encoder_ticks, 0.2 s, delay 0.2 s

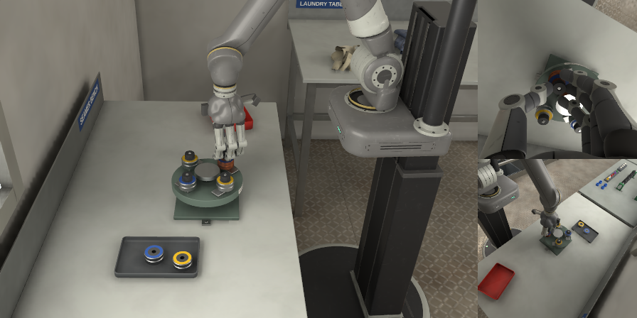R joints -4 19 7 124 -12 44 -106, 484 80 140, -1 3 -100, -27 96 3, 22, tips 0 -20 176, 30 13 176, 0 25 179, -30 13 177. Torso joints 824. Camera 547 1301 949, -7 -82 -57, -100 7 2
2006,2260,2123,3458,1912,2545,836,22,0,-20,176,30,13,176,0,25,179,-30,13,177,824

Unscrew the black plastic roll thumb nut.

2105,2279,2243,3441,1826,2572,343,7,0,-11,173,30,12,176,0,14,175,-30,12,176,824
